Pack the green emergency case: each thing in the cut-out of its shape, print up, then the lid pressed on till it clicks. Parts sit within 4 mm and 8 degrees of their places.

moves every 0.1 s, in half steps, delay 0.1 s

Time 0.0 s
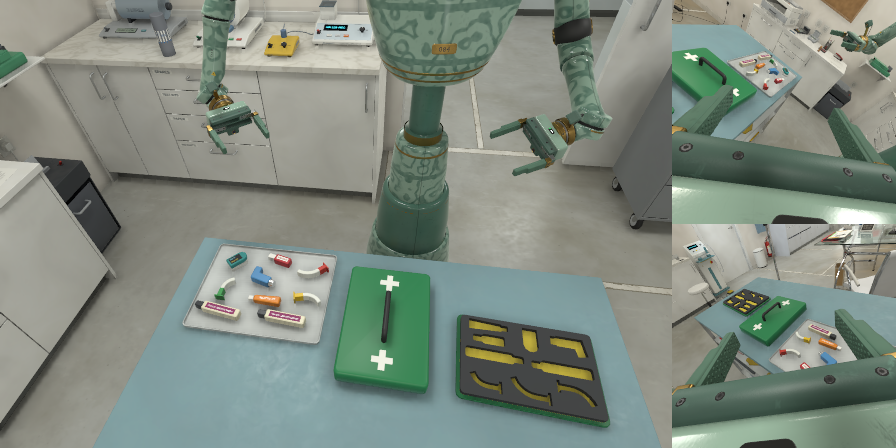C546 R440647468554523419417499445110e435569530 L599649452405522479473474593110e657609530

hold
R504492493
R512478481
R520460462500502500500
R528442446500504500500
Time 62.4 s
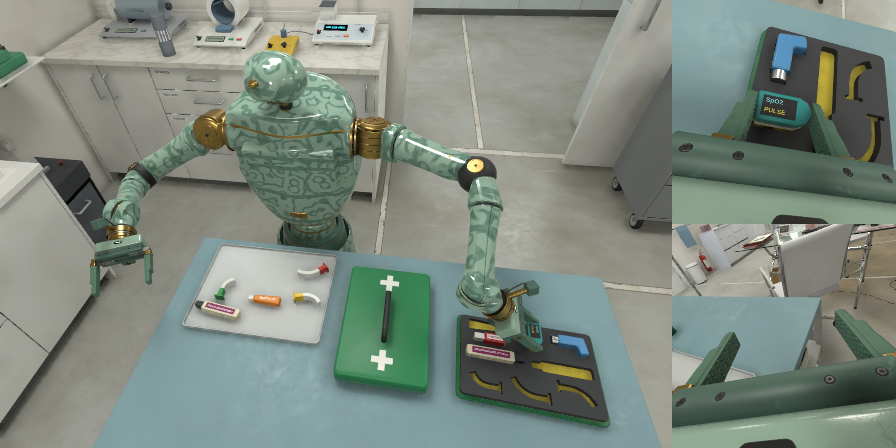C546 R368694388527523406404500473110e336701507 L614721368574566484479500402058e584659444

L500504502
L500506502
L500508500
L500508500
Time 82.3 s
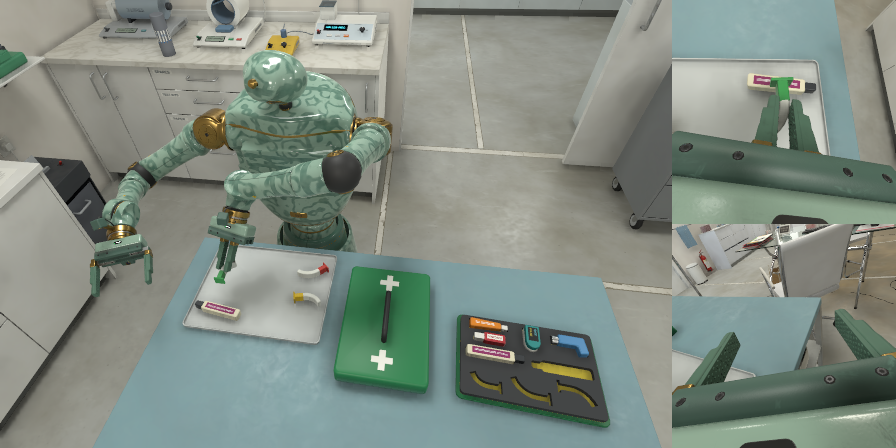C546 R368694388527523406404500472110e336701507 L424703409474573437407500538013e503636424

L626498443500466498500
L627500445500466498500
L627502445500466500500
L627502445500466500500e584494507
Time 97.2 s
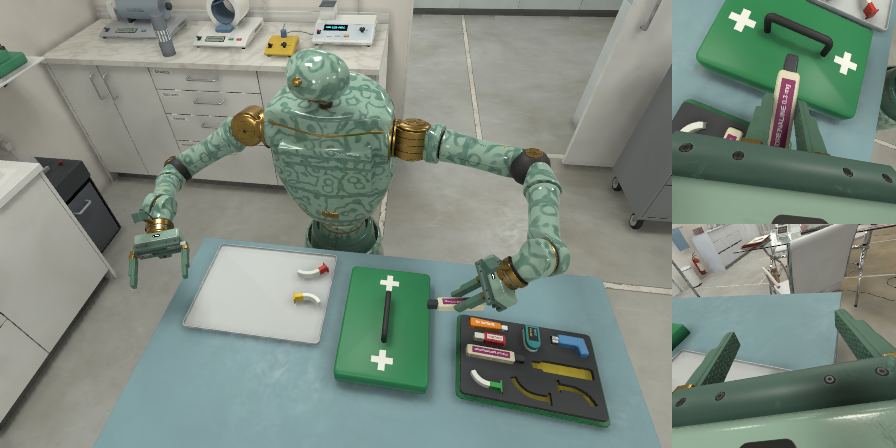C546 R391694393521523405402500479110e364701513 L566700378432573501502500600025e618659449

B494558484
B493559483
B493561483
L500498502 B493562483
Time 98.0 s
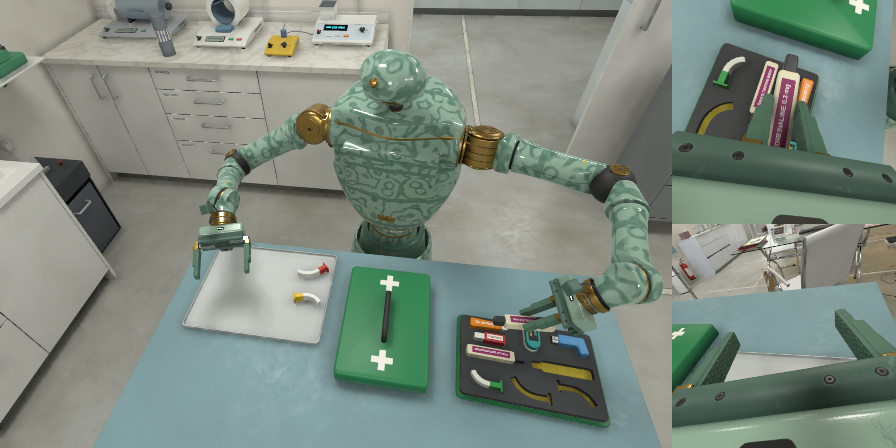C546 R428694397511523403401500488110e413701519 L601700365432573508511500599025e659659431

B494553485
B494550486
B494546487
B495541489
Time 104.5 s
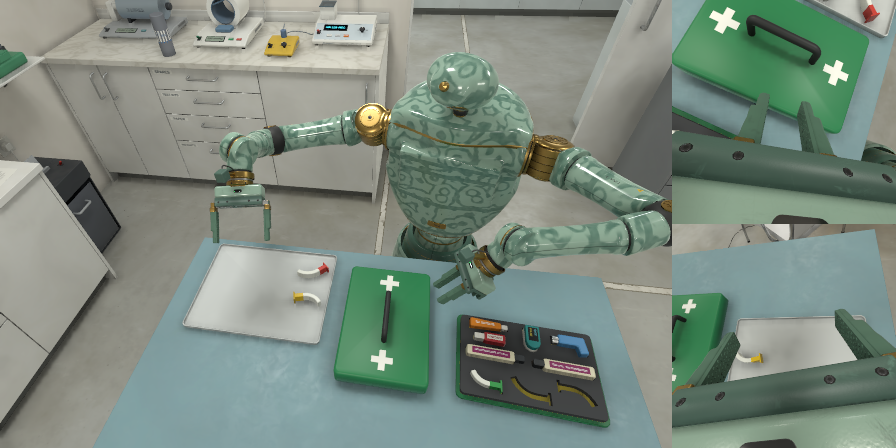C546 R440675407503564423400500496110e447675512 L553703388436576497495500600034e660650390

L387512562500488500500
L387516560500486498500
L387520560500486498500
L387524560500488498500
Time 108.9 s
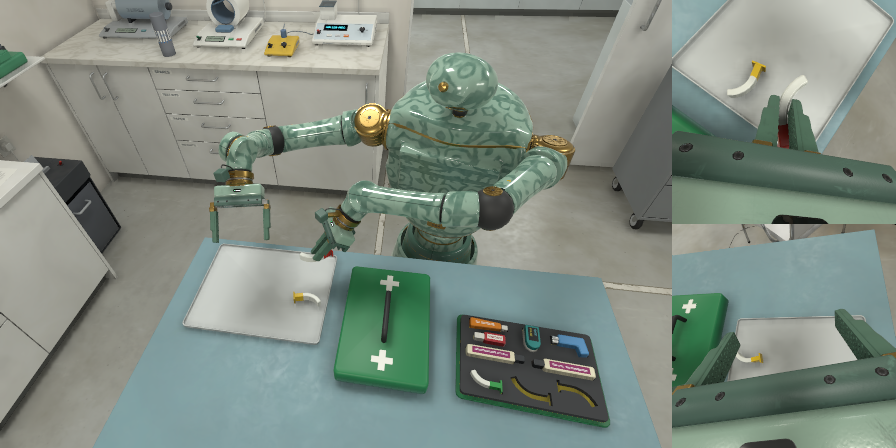C546 R440675407503564423400500496110e447675512 L483704419440578483473500596012e582653407

L606488425502522500500
L609500424501522498500
L610502426501522498500e622506450
L610502426500522498500e623506462
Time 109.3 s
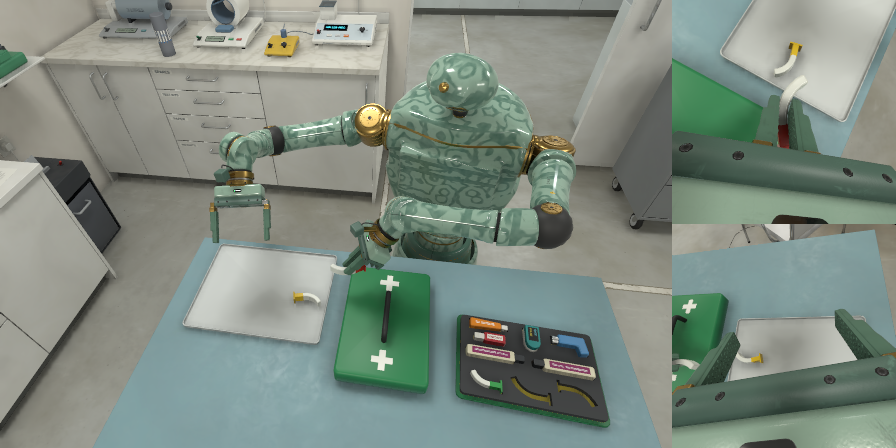C546 R440675407503564423400500496110e447675512 L504701404438578492488500599012e605651392

L612502426500522500500e621510473
L612504426502522500500
L611504424501520498500
L611504424500522498500
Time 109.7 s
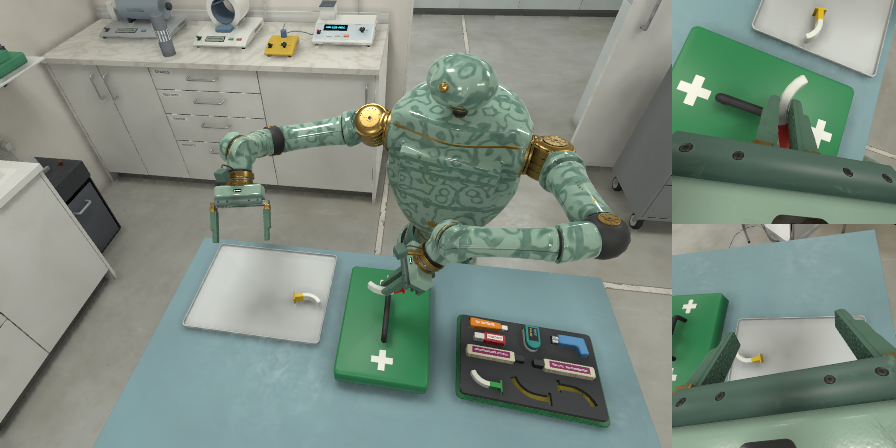C546 R440675407503564423400500496110e447675512 L527701388438578502504500600012e631653386

L612502426500522498500
L612502426502522500500
L612504426502522500500
L611504424500522500500
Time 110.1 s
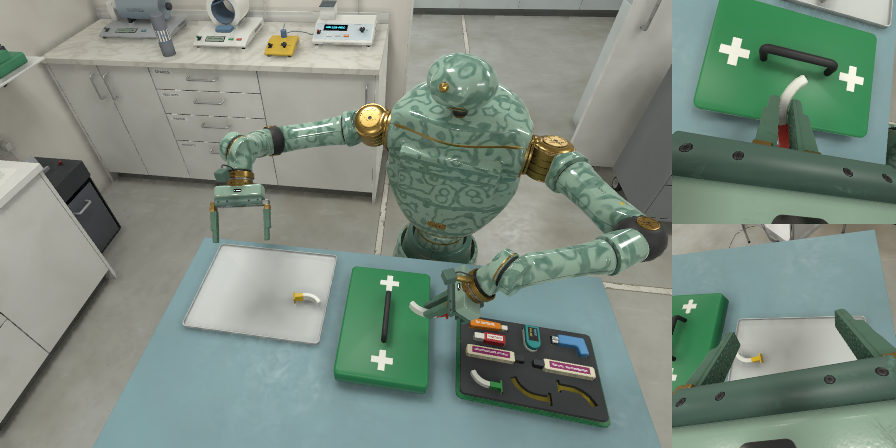C546 R440675407503564423400500496110e447675512 L550701372439579512519500598012e651657387

L612504426500520498500
L612502426501520498500
L612502426501522498500
L612504426500522500500
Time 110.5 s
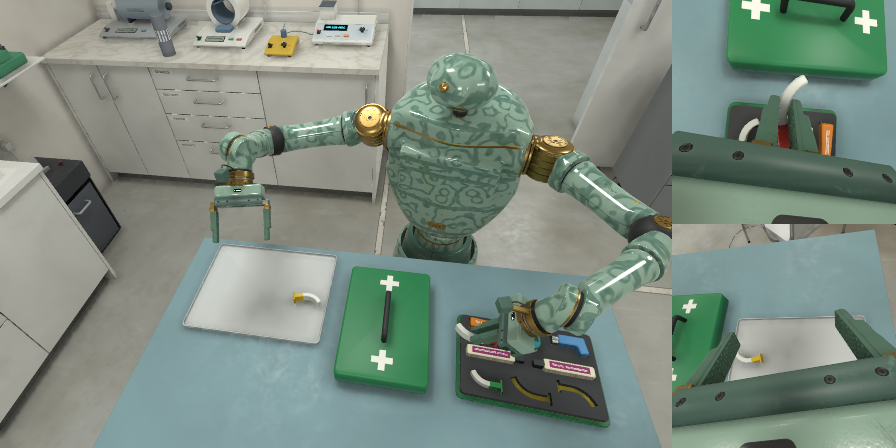C546 R440675407503564423400500496110e447675512 L573701356442579521534500594012e662659390

L613508424500522498500
L612518426500522498500
L589542442500516498500
L554576467500510498500
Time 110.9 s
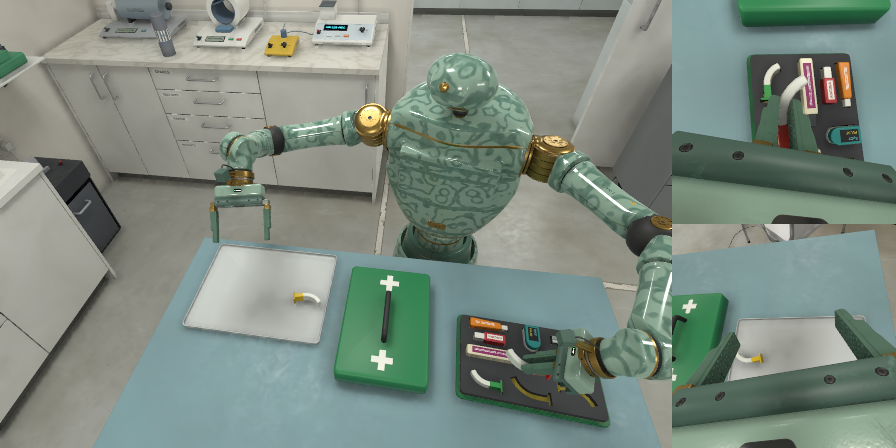C546 R440675407503564423400500496110e447675512 L595703341445578530548501588012e660659389

L525586486
L509572496
L504546499
L500526502
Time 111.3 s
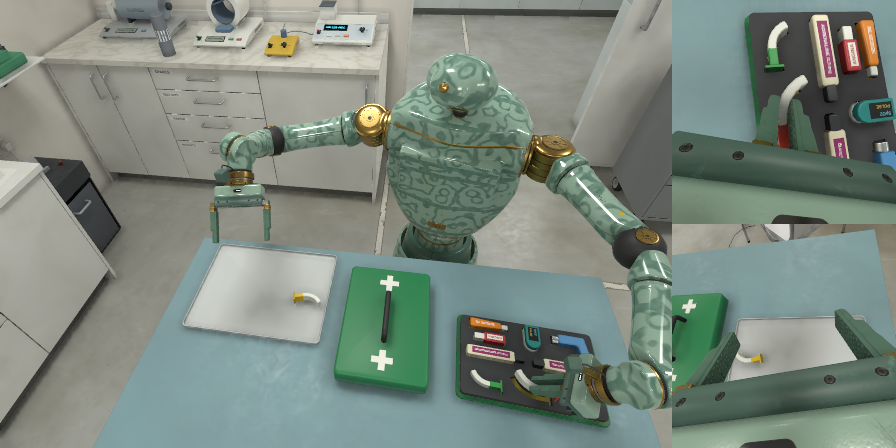C546 R440675407503564423400500496110e447675512 L600719338447579531551500586012e656666388

L500514502
hold
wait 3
L500500500
L500504500500502500500
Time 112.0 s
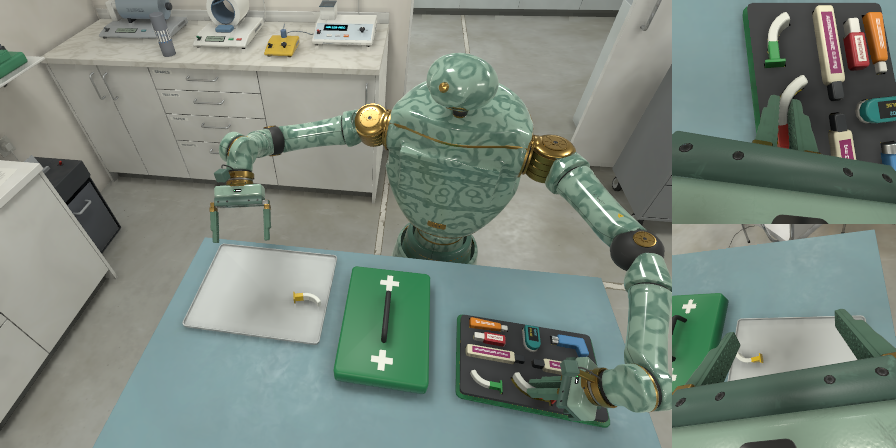C546 R440675407503564423400500496110e447675512 L600721338447579531551500586012e655668388

L500506502
L500508502
L500508502
L500508500
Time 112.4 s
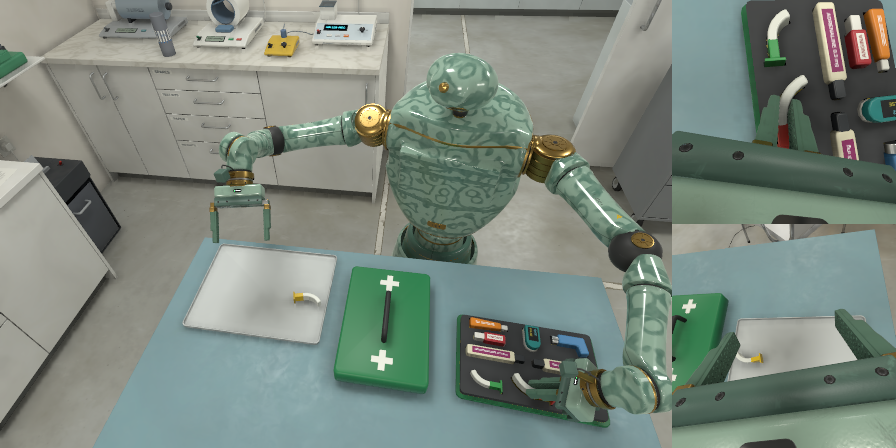C546 R440675407503564423400500496110e447675512 L600723338447579532551500586012e655668387

L500508500
L500508502
L500506502
L500504500
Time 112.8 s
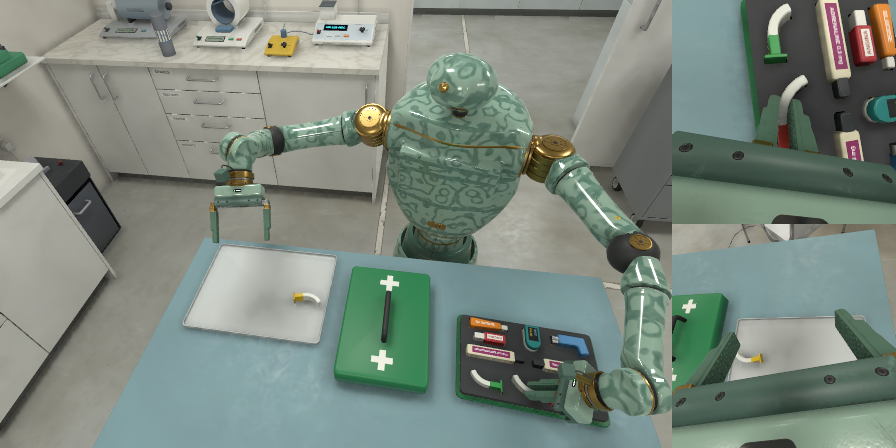C546 R440675407503564423400500496110e447675512 L600725338447579532551500586012e654669387

L500502500
hold
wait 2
L500500502500500500522
hold
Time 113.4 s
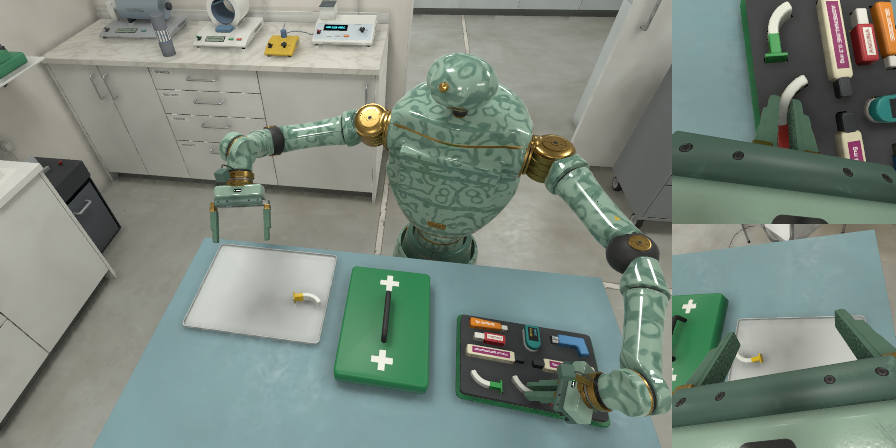C546 R440675407503564423400500496110e447675512 L600725338447579532551500586012e654670387

hold
hold
L500496500
L500482500
L497462503
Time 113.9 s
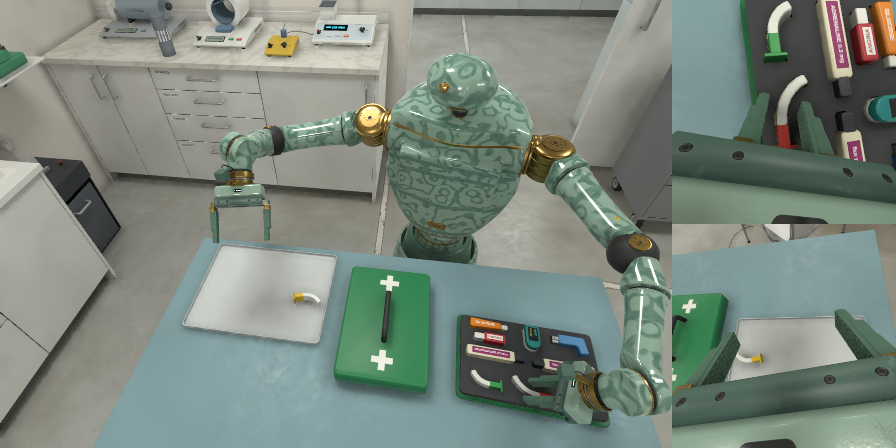C546 R440675407503564423400500496110e447675512 L600725338447579532551500586034e654670387

L479440513500496502500e517464504
L457430525500492502500e524462507
L427440540500490502500
L403458552503486503500
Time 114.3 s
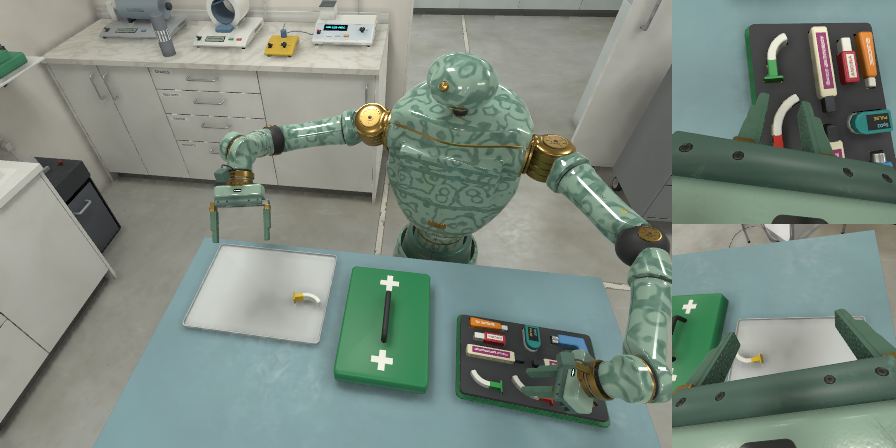C546 R440675407503564423400500496110e447675512 L595715340446578530549500587034e657663388

L391466559503484505500
L391468561501484506500
L391470561501484506500
L389474559501484506500
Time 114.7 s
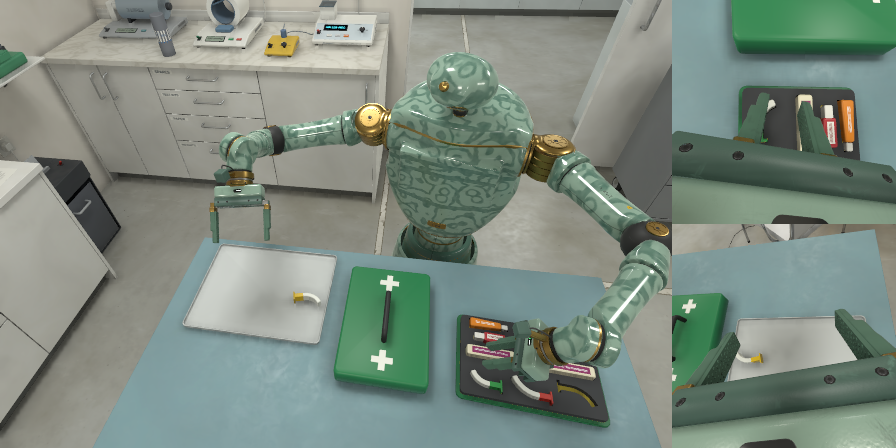C546 R440675407503564423400500496110e447675512 L574707352441577525540500592034e658662389

L389480559501482506500e465494490
L387484562501482506500e456492490
L387490562501484506500e446494490
L387496560502484508500e438498490
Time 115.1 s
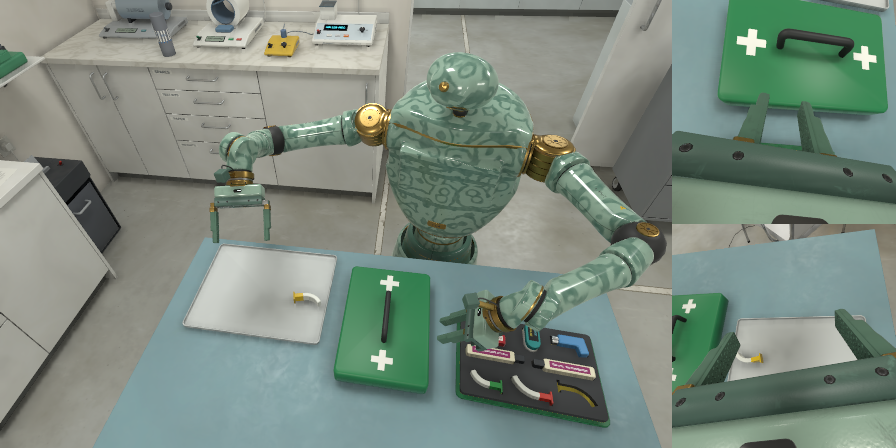C546 R440675407503564423400500496110e447675512 L551703365436575519528500596034e651661387

L389504559501482506500
L387508562499482506500
L387512562499484506500
L389516559499484506500
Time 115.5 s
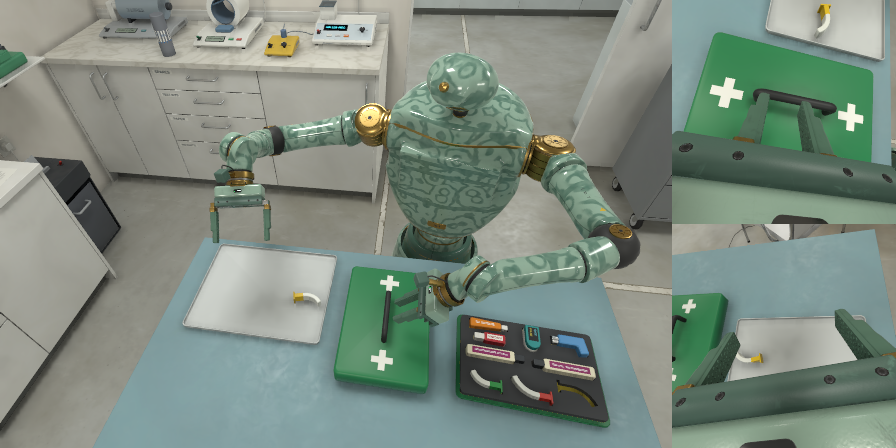C546 R440675407503564423400500496110e447675512 L527703377432572511516500599034e636660385

L390522557499482506500
L391524559499482506500
L393528559499484506500
L392528557499484506500
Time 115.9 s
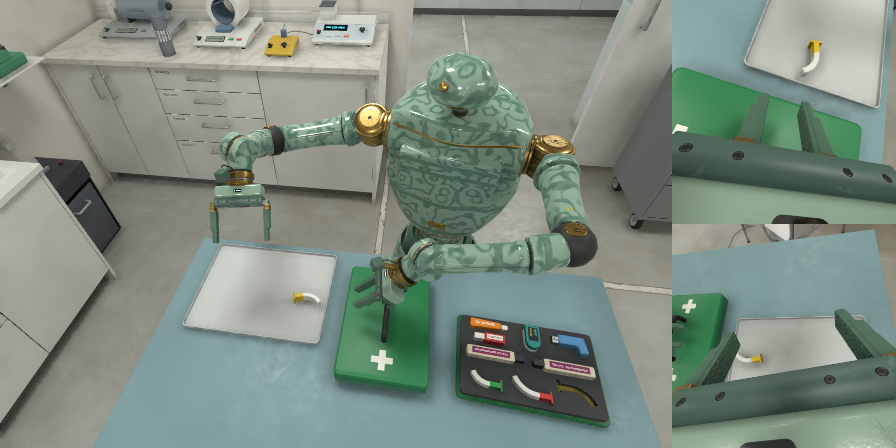C546 R440675407503564423400500496110e447675512 L504708390428569504504499600034e616660387

L400530553499484504500
L409526549497484505500
L431520537497488505500
L453514526499492502500
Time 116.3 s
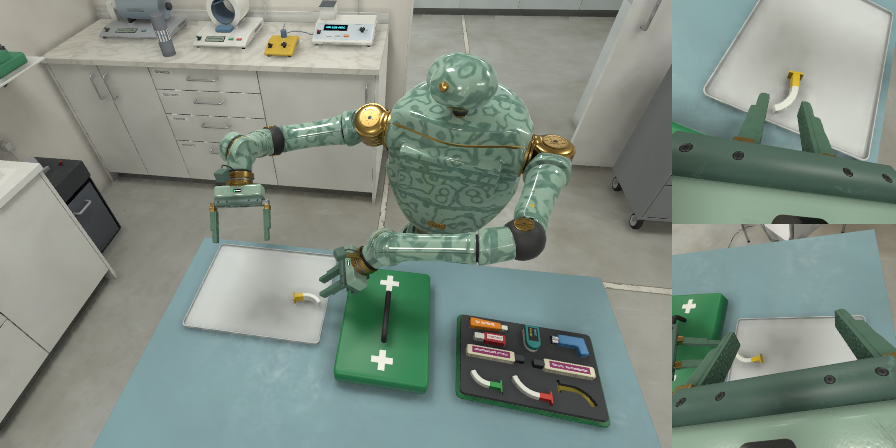C546 R440675407503564423400500496110e447675512 L483714402426567496494499600034e595665396

R502498500 L474508512
L487504505
L494502501499498502500
hold
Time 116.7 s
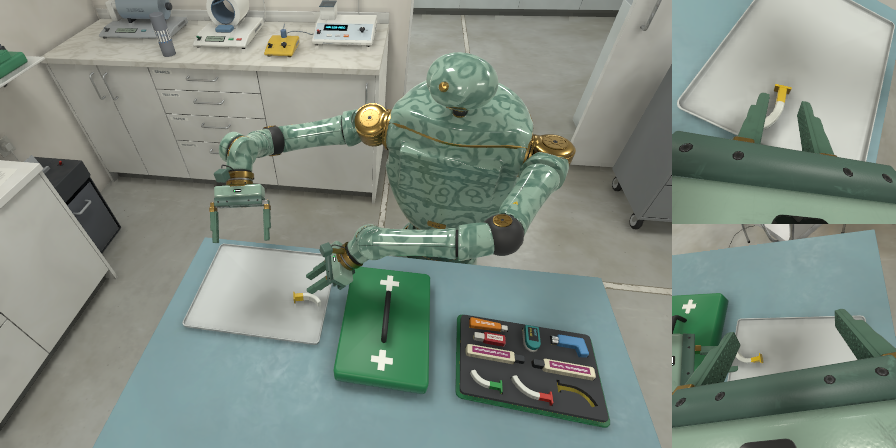C546 R440675407503564423400500496110e447675512 L476716405426566493490500600034e588667401

hold
hold
L487506499
L472514496500502500500
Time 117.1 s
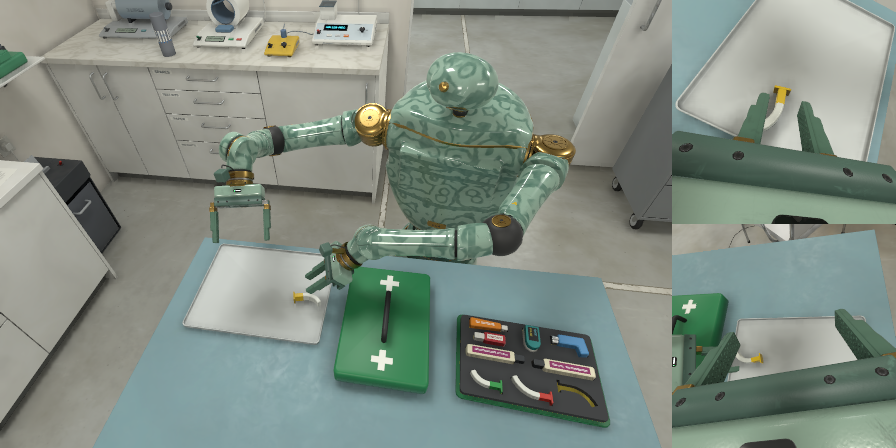C546 R440675407503564423400500496110e447675512 L476716405425566492490500599034e588667401

L464530496
L468540497500502500500
L481538498
L494530499
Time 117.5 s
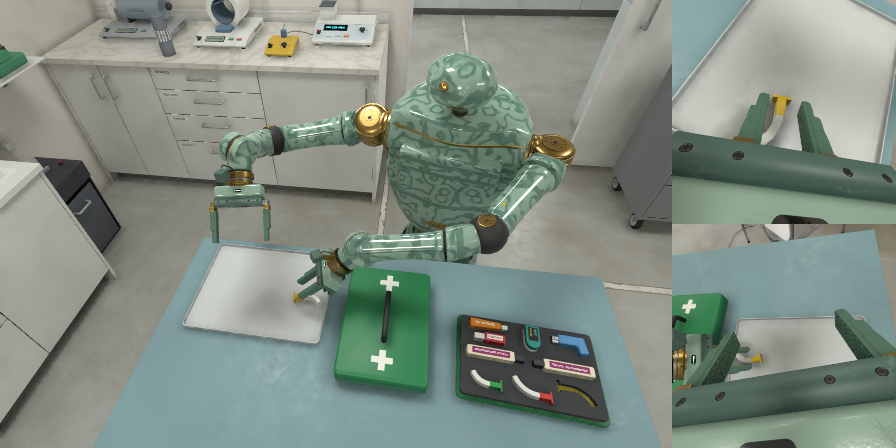C546 R440675407503564423400500496110e447675512 L469722405425566494491500600034e582672407

L500522500
L500512502
hold
L502500500
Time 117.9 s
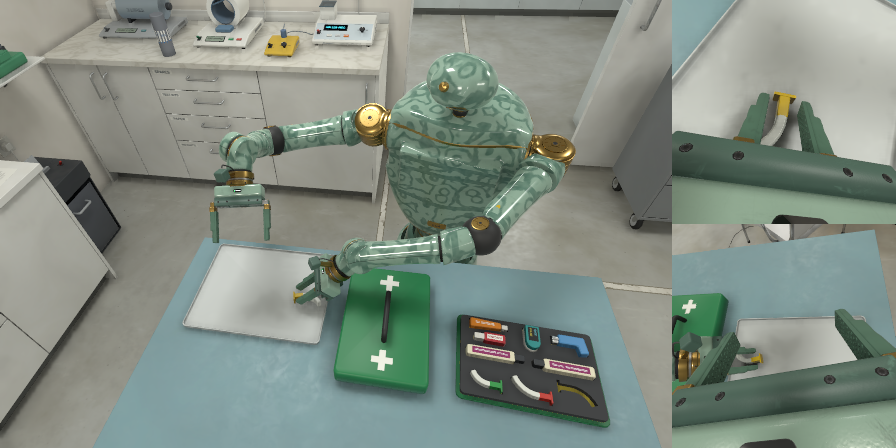C546 R440675407503564423400500496110e447675512 L469727405425566494491500600034e581676409

L502500500
hold
L500498502500500500466
L500498500
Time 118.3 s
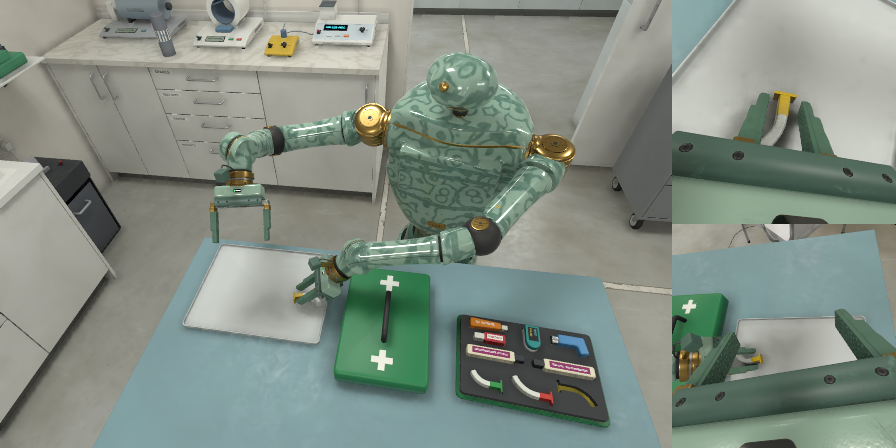C546 R440675407503564423400500496110e447675512 L469727405425566494491500600034e581676409

hold
hold
L500496502
L500478502
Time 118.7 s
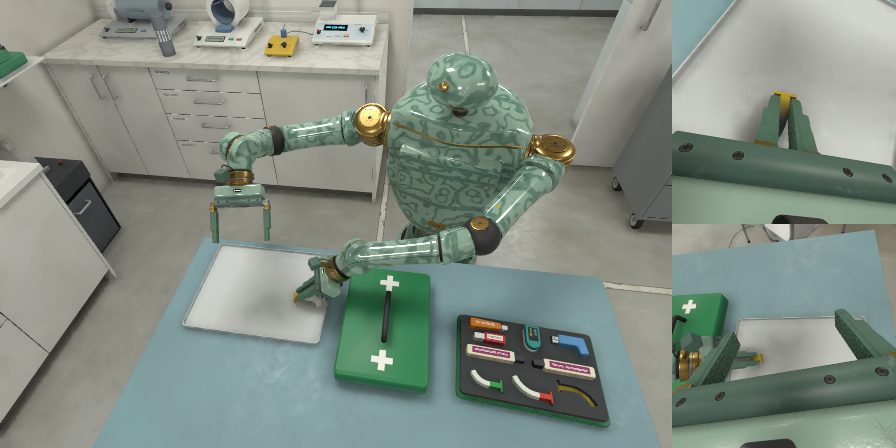C546 R440675407503564423400500496110e447675512 L469727404425566494491500600011e581676409

L502454501
L502424500
L506402499
L536402485500502500500
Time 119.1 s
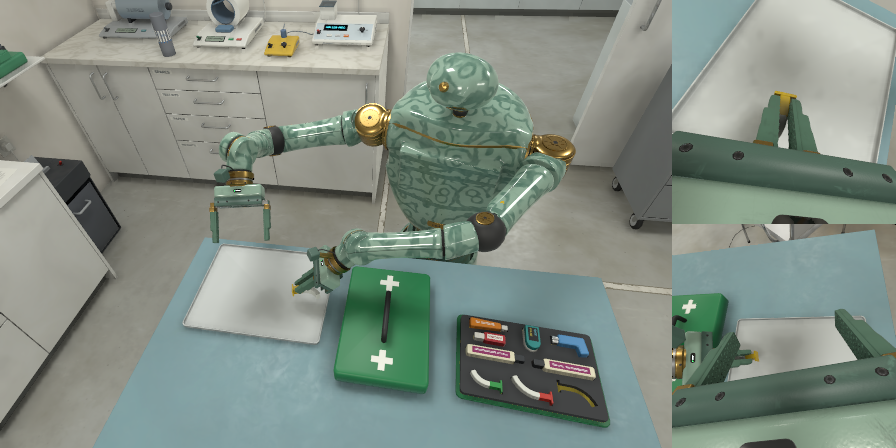C546 R440675407503564423400500496110e447675512 L469716404425566493491500600011e582671407

L571418471500504500500e571438444
L601450459500506500500
L616480454500508498500
L624496450501510498500
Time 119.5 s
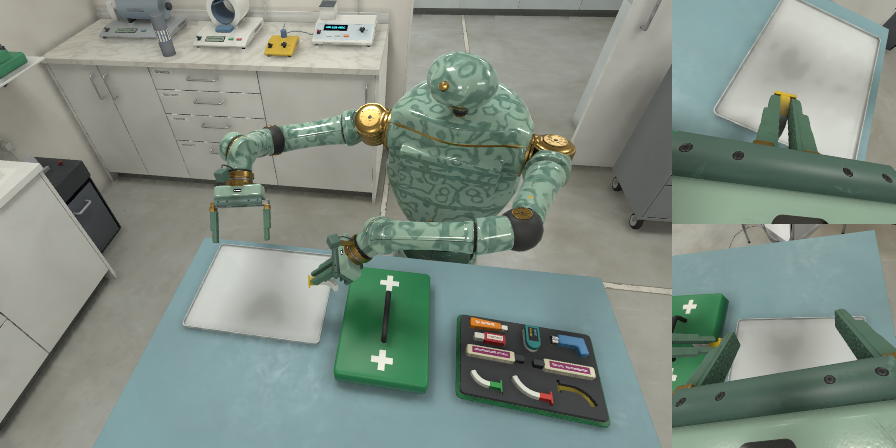C546 R440675407503564423400500496110e447675512 L485701398425565495493501600011e595658397

L624500450502508500500
L624502450502508500500
L624502452500508498500
L626502449500508498500
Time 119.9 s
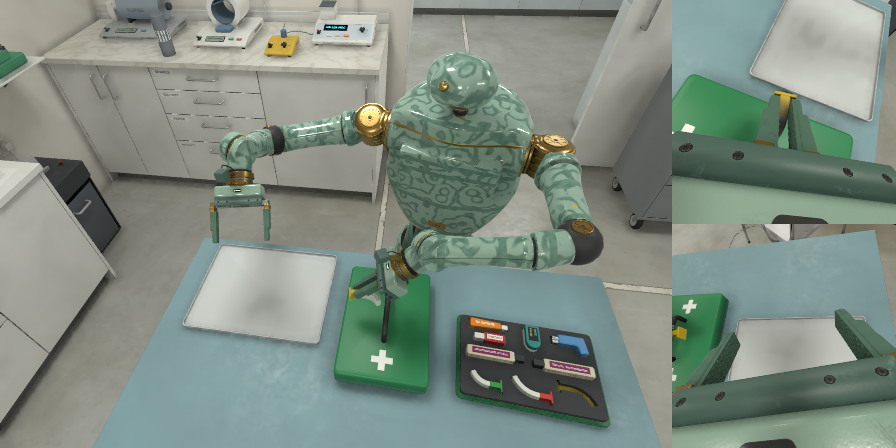C546 R440675407503564423400500496110e447675512 L510701387425566499499500600011e621658387

L624502450500508500500
L624502450502508500500
L624502450502508500500
L624502452502508500500e602510523
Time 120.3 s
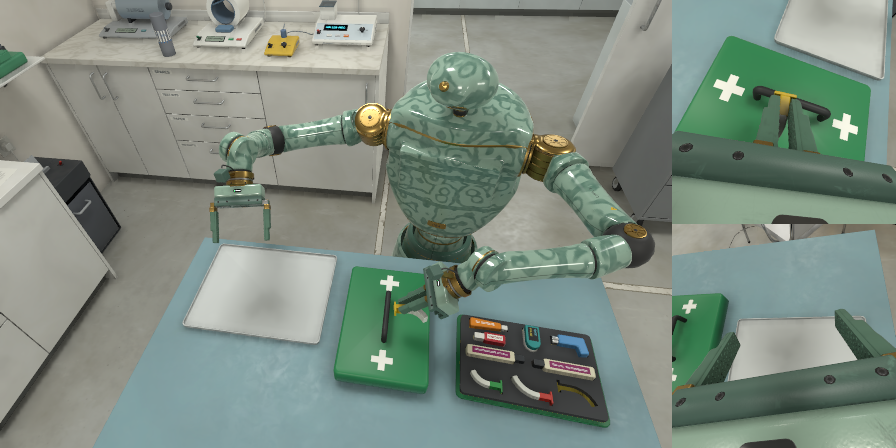C546 R440675407503564423400500496110e447675512 L536701376425566503504500600011e646661386

L626504449500508498500
L626502449500508498500
L626502449500508500500
L626502449502508500500
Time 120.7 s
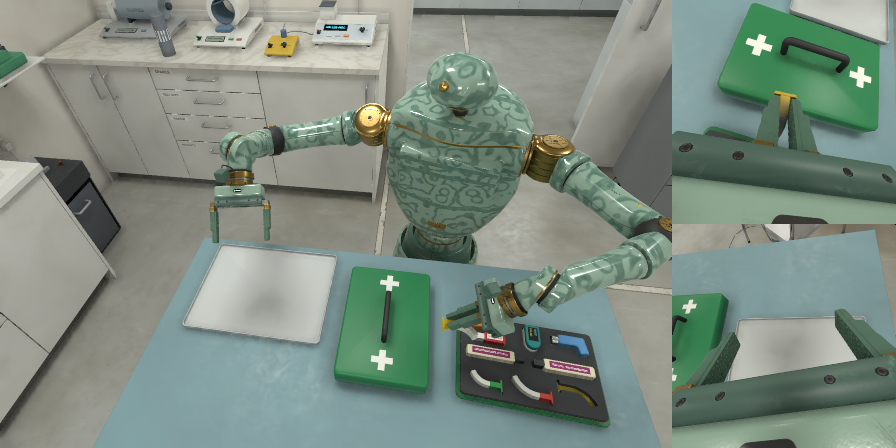C546 R440675407503564423400500496110e447675512 L562701365425566507510501600011e667663391

L626502449502508500500
L626502449500508500500
L625502447500506498500
L625502447500506498500
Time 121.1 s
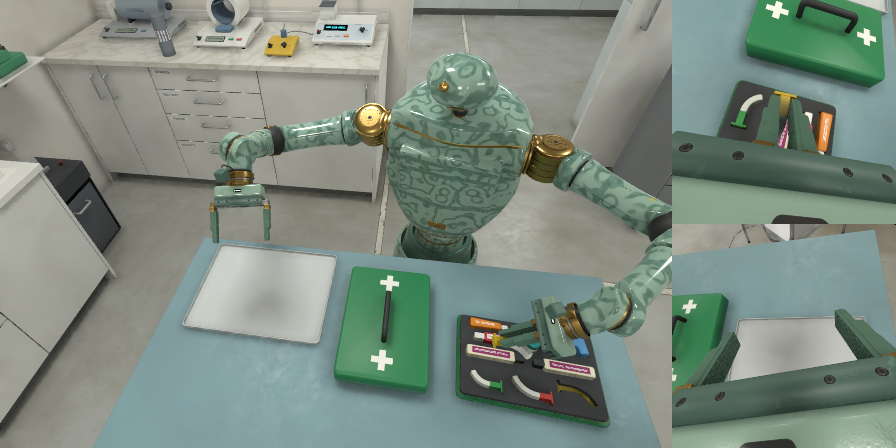C546 R440675407503564423400500496110e447675512 L588701355425566511515501599011e680665399

L624504450500508500500e517492512
L624512452500508500500
L616524454500506498500
L581558468501504498500
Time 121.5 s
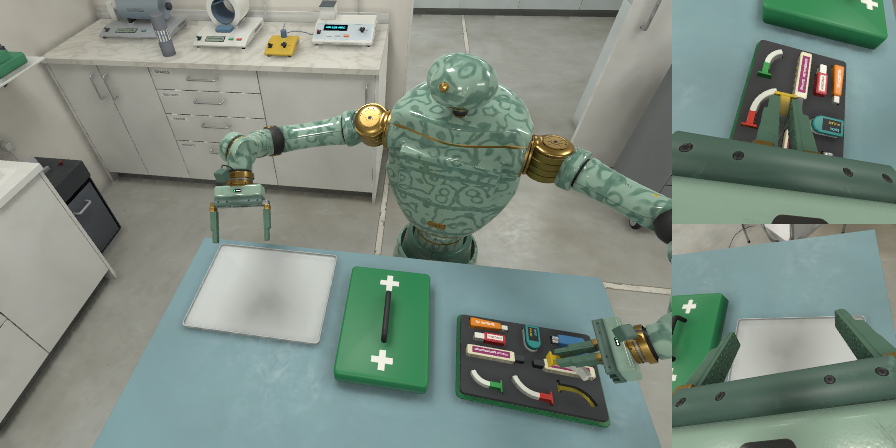C546 R440675407503564423400500496110e447675512 L613702344426565515520501598011e684664402

L541586484
L515582494
L504558499
L502534501
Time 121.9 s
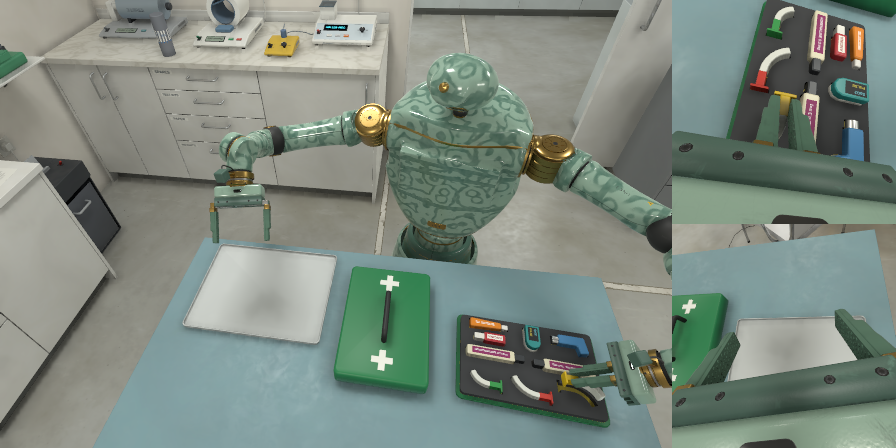C546 R440675407503564423400500496110e447675512 L621717340426566516521500598011e682669400

L502520501
L502508500
L500502500
hold
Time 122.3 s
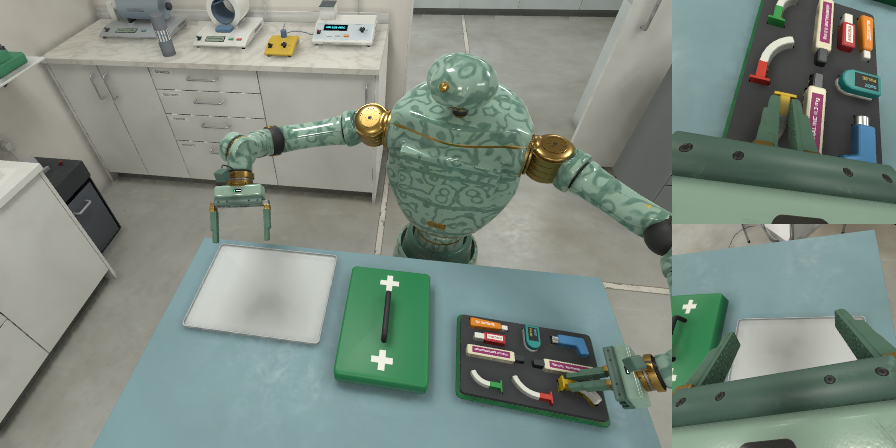C546 R440675407503564423400500496110e447675512 L621721340427566516521500598011e681671400

hold
L500500502500502500500
L500502502
L500504500500502500500
L500506500
L500508502
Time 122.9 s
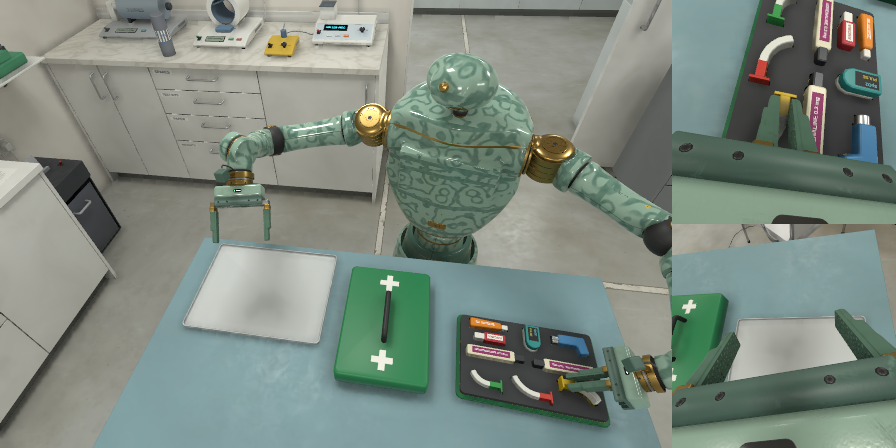C546 R440675407503564423400500496110e447675512 L621722340427566517522500597011e681671400

L500508502
L500508500
L500508500
L502508500
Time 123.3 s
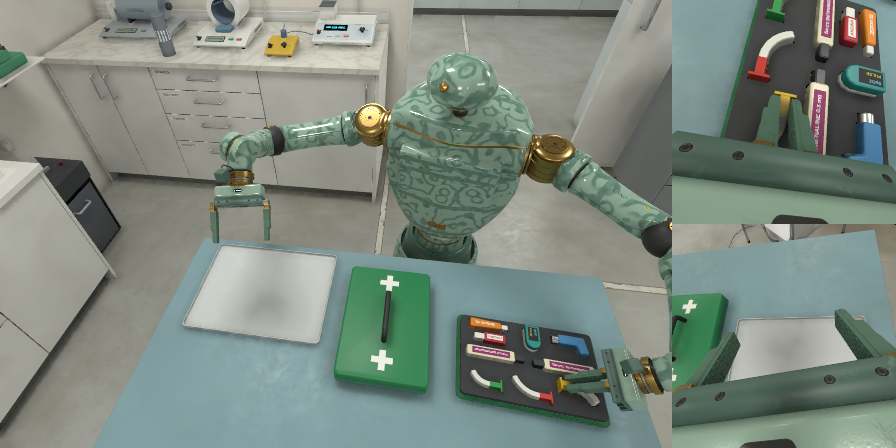C546 R440675407503564423400500496110e447675512 L621723341427566517523500597011e680672400

L502506501
L500504502
L500502502
hold
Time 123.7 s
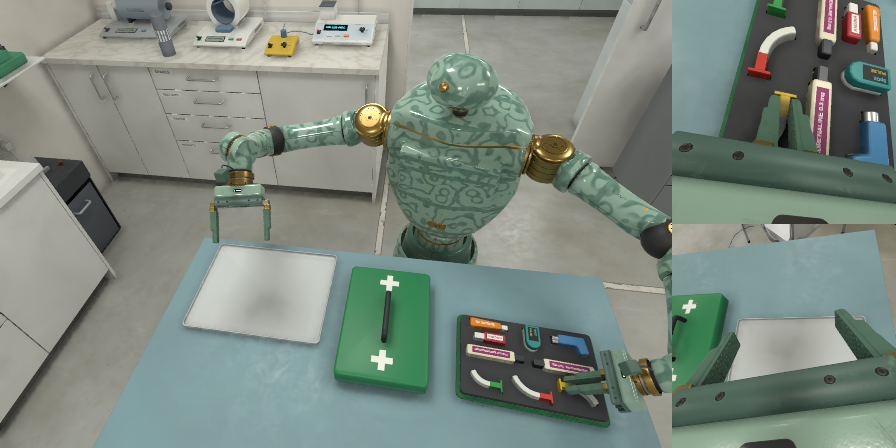C546 R440675407503564423400500496110e447675512 L621725340427566517523500597011e680672399

hold
L500500502500500500517
hold
hold
L500500500
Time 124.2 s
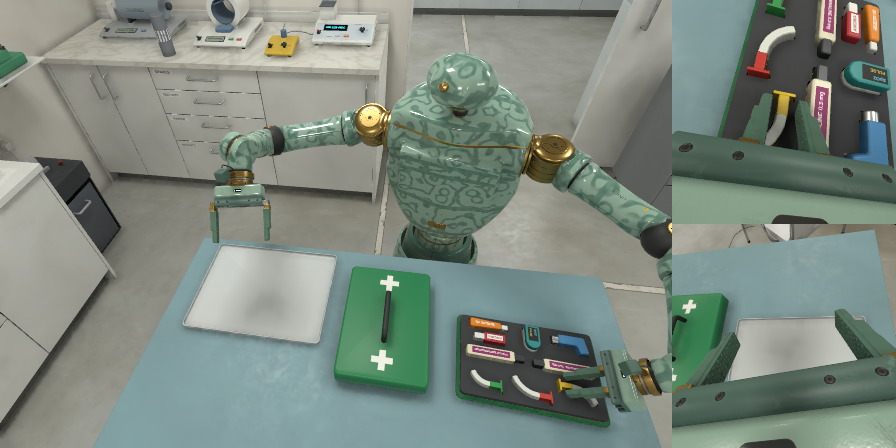C546 R440675407503564423400500496110e447675512 L621725341427566517522500597028e680672400

L500490500
L500472500
L489452505500494500500
L470436513500486498500
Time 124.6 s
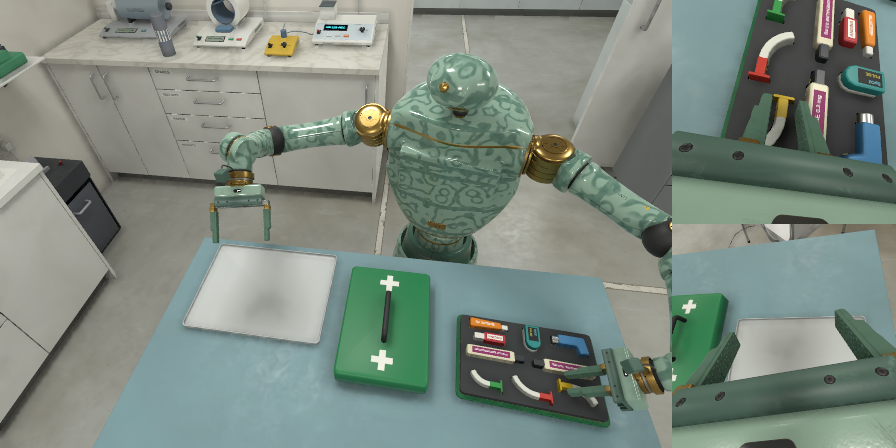C546 R440675407503564423400500496110e447675512 L621722340427566517522500598028e680672400

L444440526499474496500
L416454536499462496500
L402468544500452498500e531480527
L398472547500450498500
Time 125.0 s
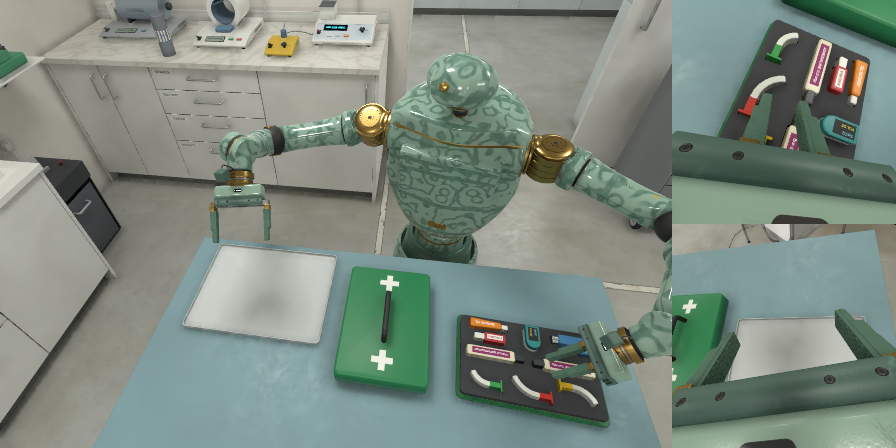C546 R440675407503564423400500496110e447675512 L607711346427568500500500600028e688667405

L400476547500452500500
L402482546500454500500
L406486545500456498500
L404486548501454498500
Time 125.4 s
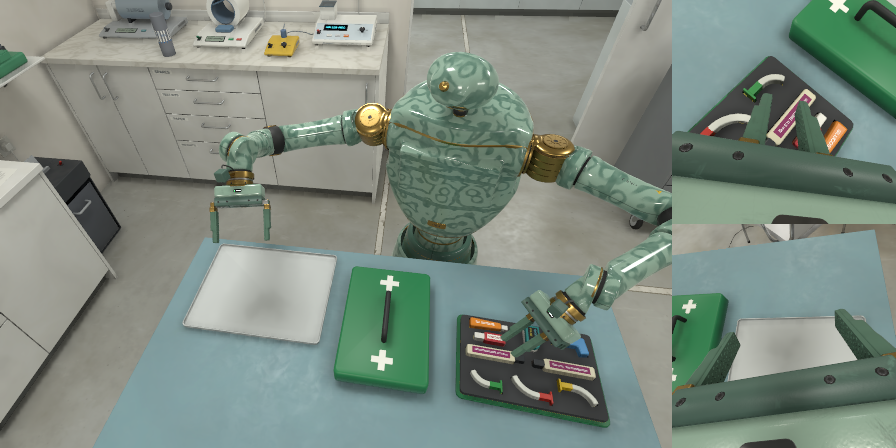C546 R440675407503564423400500496110e447675512 L587707356432569476467500594028e688664406

L402488548502450500500
L400490547500448500500
L398492547500446500500
L397492549502446500500
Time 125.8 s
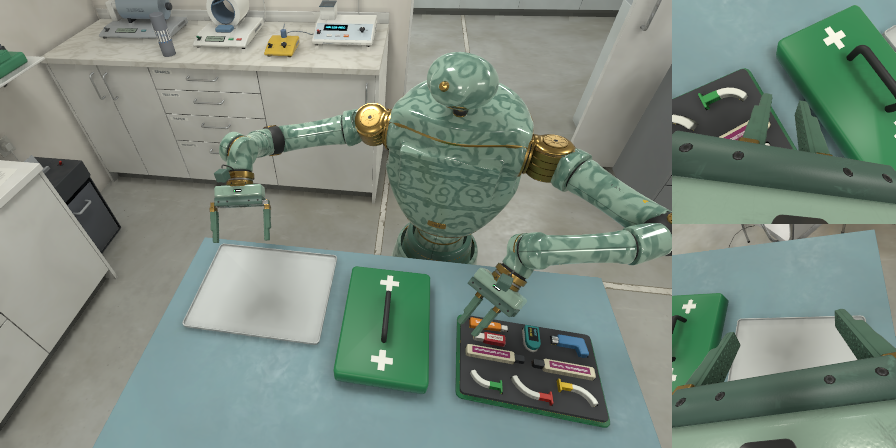C546 R440675407503564423400500496110e447675512 L566705366446571455436500577028e672662394

L397496551501446498500e315466456
L396498556501448498500e299434484
L400500555501448498500e302416514
R500496502500500500500 L407498551501452498500e315416544
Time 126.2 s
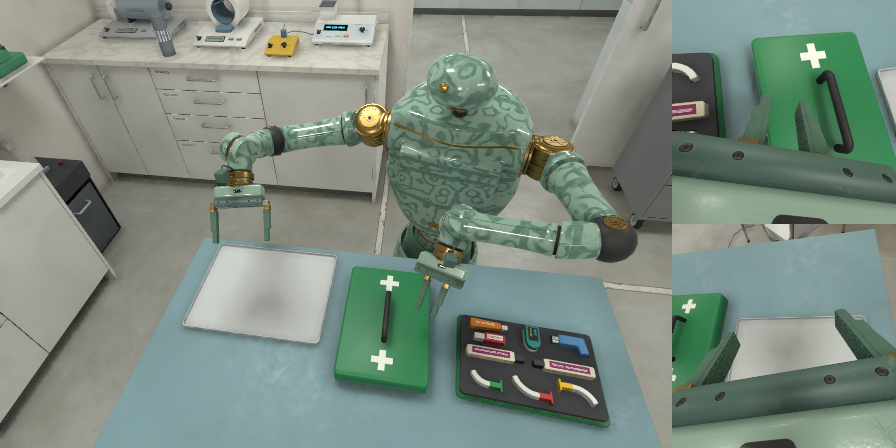C546 R440675407503564423400500496110e447675512 L544705377467572439412500548028e635655385

L420502546502456500500e345438558
L439500537502468500500e386456556
L459500526502480500500e430474541
L479498515502488500500e461486526
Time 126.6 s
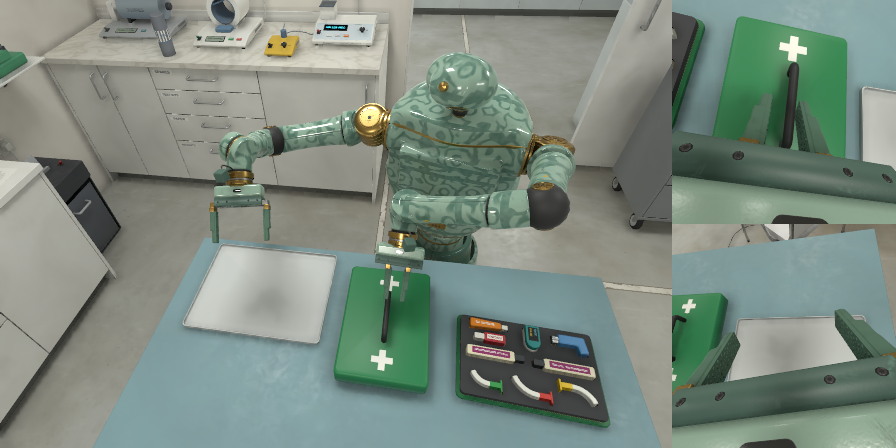C546 R440675407503564423400500496110e447675512 L529705386486573433402501521028e602641396

L490498509
L495500503500498500500
hold
hold
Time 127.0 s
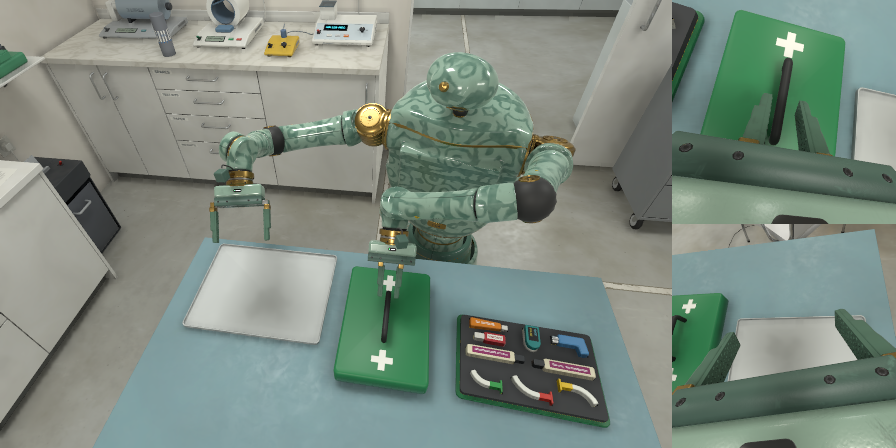C546 R440675407503564423400500496110e447675512 L527705387489573433401501517028e596639400

hold
L499504488496500501506
L497514472490500502500e496504501
L496530464488500503500e489506505
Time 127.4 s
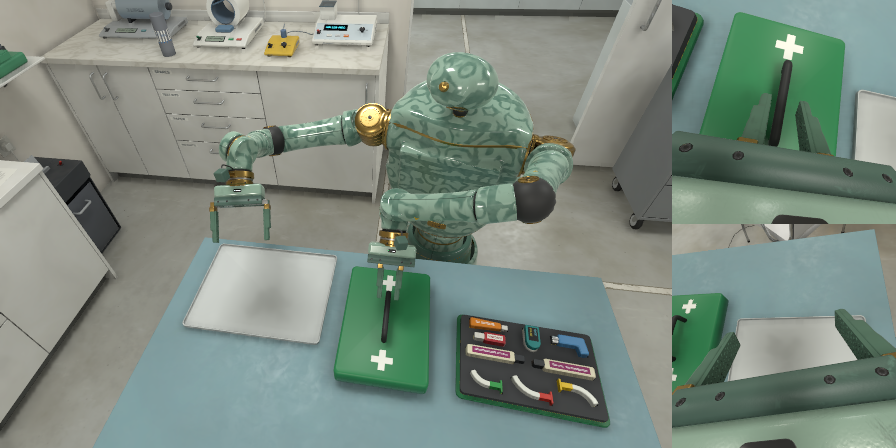C546 R440675407503564423400500496110e447675512 L526706385489572431401500517034e596640400

L496538466488502503500
L497538480
L501530494
L500520500
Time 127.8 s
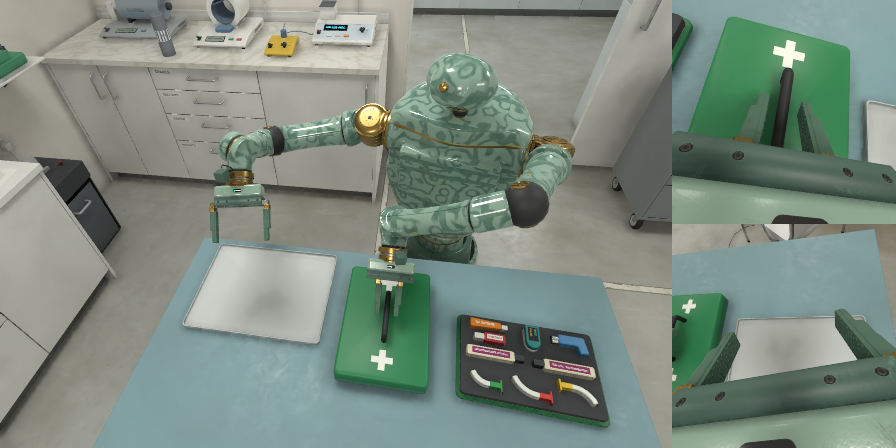C546 R440675407503564423400500496110e447675512 L525714380487567427401500517034e594643400

L500512502
hold
hold
hold
